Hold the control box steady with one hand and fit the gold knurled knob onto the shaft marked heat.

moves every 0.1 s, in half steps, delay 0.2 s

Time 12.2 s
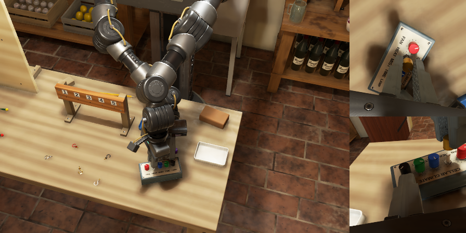C550 R499765424507533406400500493000e441711518 L483759416489599495455500589015e513679482

L502510498
L502508498498498500500
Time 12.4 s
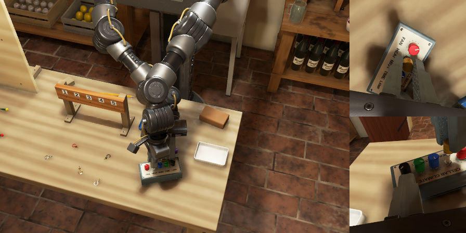C550 R499765424507533406400500493000e441711518 L483761416489599495455500589015e512681482

L500506500498490500500
L502504500500484500500
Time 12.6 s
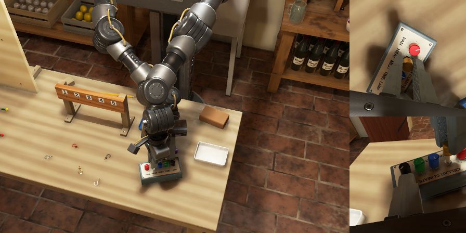C550 R499765424507533406400500493000e441711518 L483761416489599495455500589015e513681482

L500504498502496500500
L500504498502512500500
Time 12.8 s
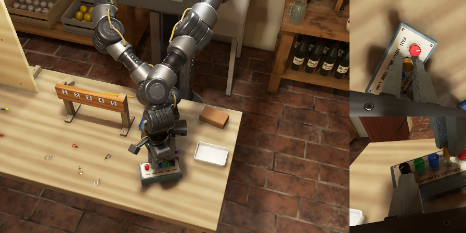C550 R499765424507533406400500493000e441711518 L483762416489599493451501587015e513681482

L498504498500526500500
L498502498500526500500
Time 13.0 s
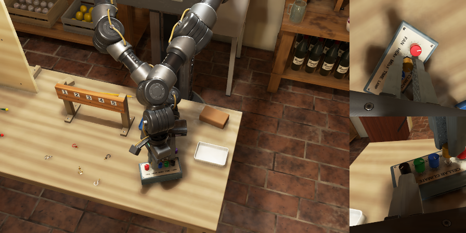C550 R499765424507533406400500493000e441711518 L483762416489599494451500587015e513681482

L498502498500508500500
L498502500500486500500
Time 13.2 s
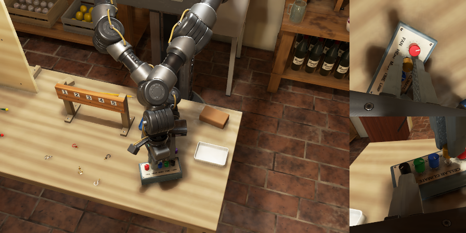C550 R499765424507533406400500493000e441711518 L483762416489599495458500591015e513681482

L500504498500474500500
L500504498500476502500
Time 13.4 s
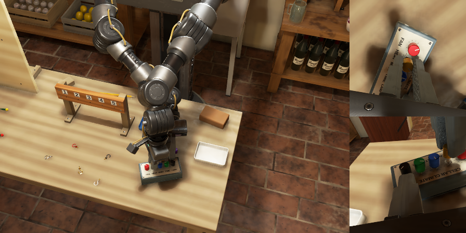C550 R499765424507533406400500493000e441711518 L483762416489599495460500592015e513681482

L500504498500492500500
L500504498500508500500
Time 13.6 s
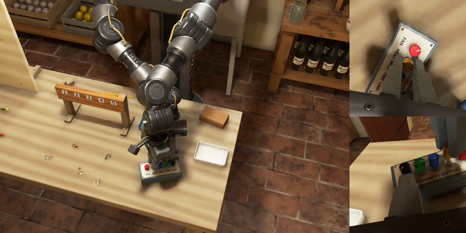C550 R499765424507533406400500493000e441711518 L483762416489599494452500588015e513681482

L500506498500514500500
hold
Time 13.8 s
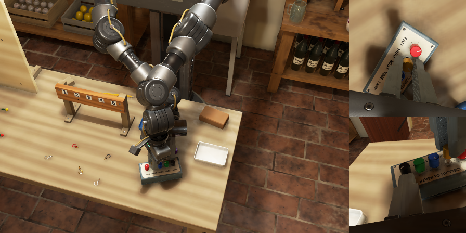C550 R499765424507533406400500493000e441711518 L483762416489599494450500587015e513681482

L500506498
hold
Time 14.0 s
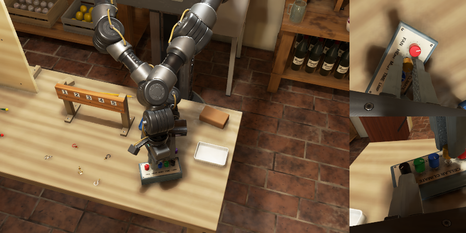C550 R499765424507533406400500493000e441711518 L483762416489599494454500589015e513681482

hold
L500506498500500500514
L500506498500500500506
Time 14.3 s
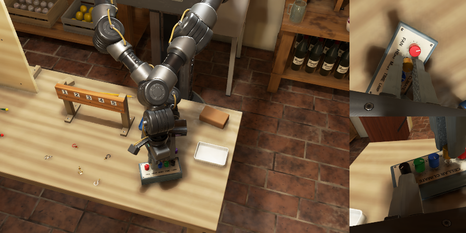C550 R499765424507533406400500493000e441711518 L483762416489599494455500589015e513681482

hold
hold
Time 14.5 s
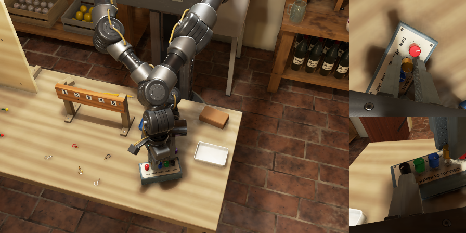C550 R499765424507533406400500493000e441711518 L483763416489599494455500589026e513681482

L498496498500506502500
L496490499499516504500
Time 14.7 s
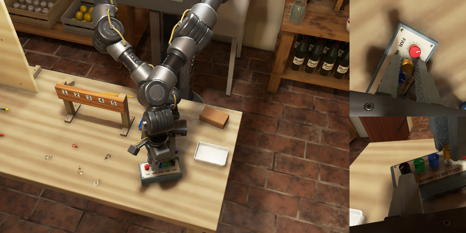C550 R499765424507533406400500493000e441711518 L483763416489599494455500589021e513682482

L493484497497526507500
L493480497497532507500
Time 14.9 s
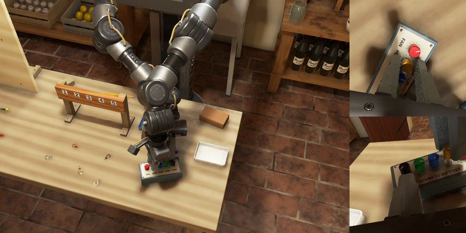C550 R499765424507533406400500493000e441711518 L482762416488599494459500591021e514680481

L495484497499526506500
L495492497499514504500
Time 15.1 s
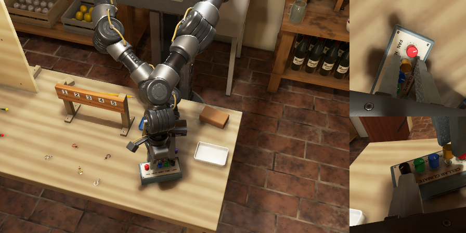C550 R499765424507533406400500493000e441711518 L482761416486599494465500594021e515679481

L498500498
hold
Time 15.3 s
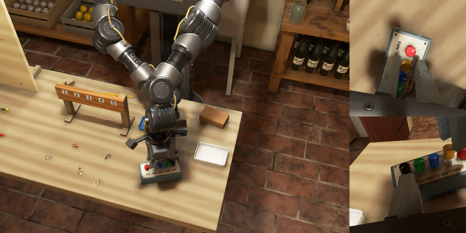C550 R499765424507533406400500493000e441711518 L481759416483598495473500596021e517677480

L500500498500500500479
hold
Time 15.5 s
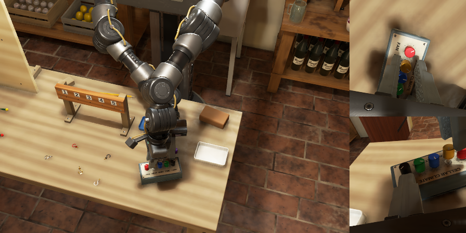C550 R499765424507533406400500493000e441711518 L481759416483598495474500597021e518676480

L500502498
hold
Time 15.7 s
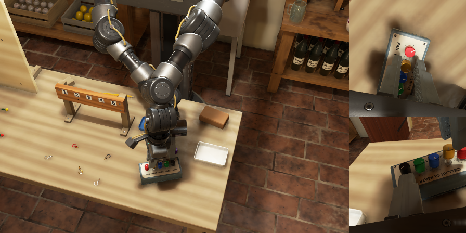C550 R499765424507533406400500493000e441711518 L481759416483598495474500597011e518676480

hold
L502504500
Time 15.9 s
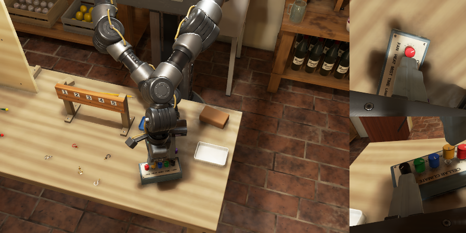C550 R499765424507533406400500493000e441711518 L481759416483598495474500597000e518676480

L502510500
L500514498
L500518498e489524504
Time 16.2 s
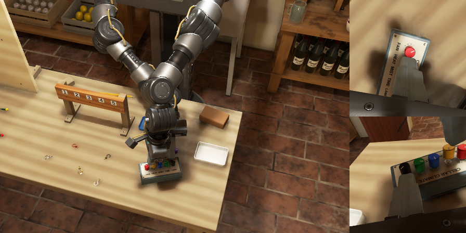C550 R499765424507533406400500493000e441711518 L481759416483598495474500597000e518676480

L498520498e487526504
L500528498e492524501
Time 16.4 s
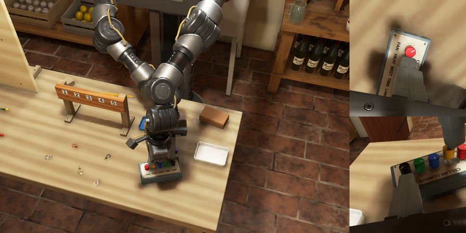C550 R499765424507533406400500493000e441711518 L481760416483598495474500597000e518677480

L500532498
L500534498
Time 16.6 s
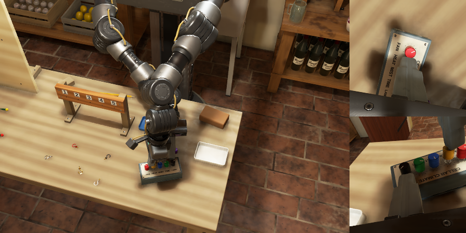C550 R499765424507533406400500493000e441711518 L481761416483598495474501597000e517679480

L500532498
L498528498
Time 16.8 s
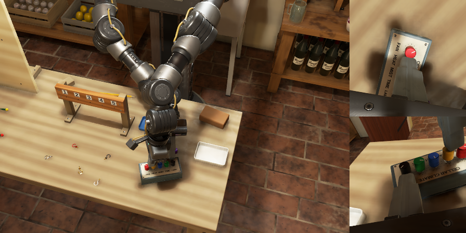C550 R499765425507533406400500493000e441711518 L481761416483598494474501597000e516680481

hold
hold
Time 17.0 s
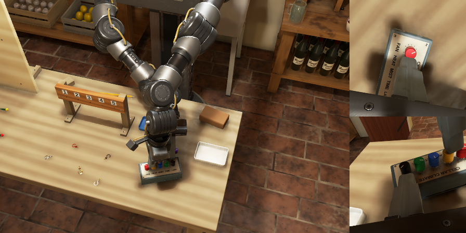C550 R499765425507533406400500493000e441711518 L481762416483598494474501597000e516681481

L498526498
L498522498
L498514498
L498508498
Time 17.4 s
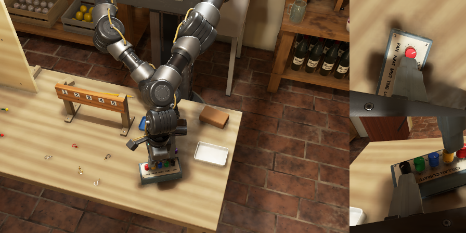C550 R499765425507533406400500493000e441711518 L481762416483598494474501597000e516681481

L500502498
L502496500
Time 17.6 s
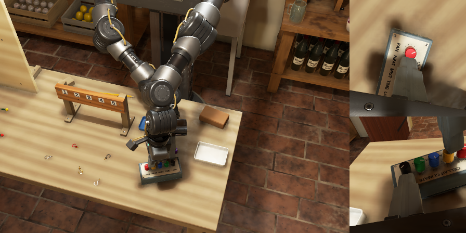C550 R499765424507533406400500493000e441711518 L481762416483598495474501597000e516680481

L504496501
L506496501500500500521
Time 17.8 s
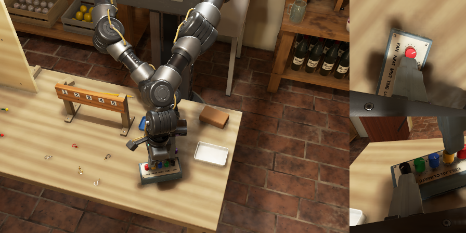C550 R499765424507533406400500493000e441711518 L481762416483598495474500597000e517680480

L506498499
hold
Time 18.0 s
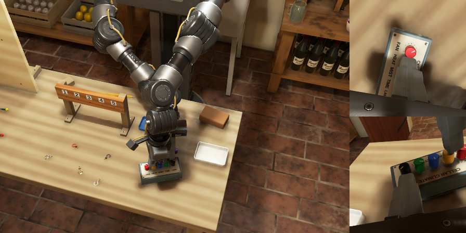C550 R499765424507533406400500493000e441711518 L482762416483598495474500597000e518678480

L500500498
hold
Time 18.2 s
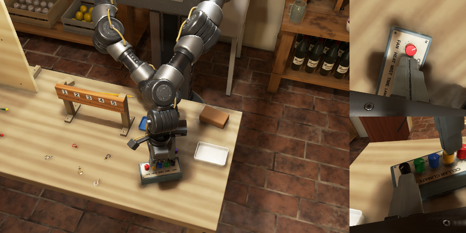C550 R499765424507533406400500493000e441711518 L483761416483598495474500597007e518678480

hold
hold
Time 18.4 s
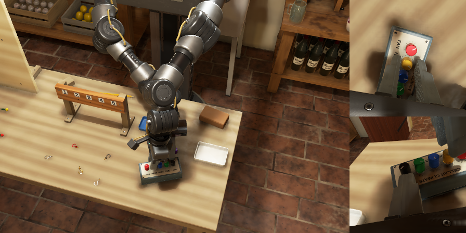C550 R499765424507533406400500493000e441711518 L482761416483598495474500597021e518678480

L500508498
L500514498
L500518500
L500516498
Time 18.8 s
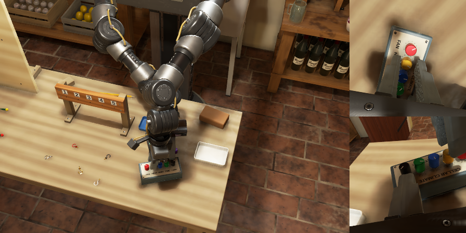C550 R499765424507533406400500493000e441711518 L482761416483598495474500597021e518678480

hold
L500506498
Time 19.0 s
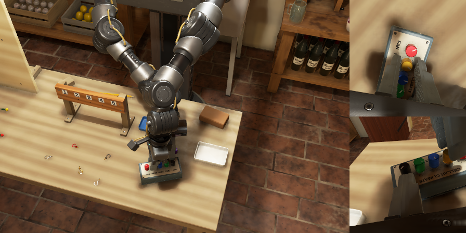C550 R499765424507533406400500493000e441711518 L482763416483598495474500597021e518680480

hold
L502502500500500500479
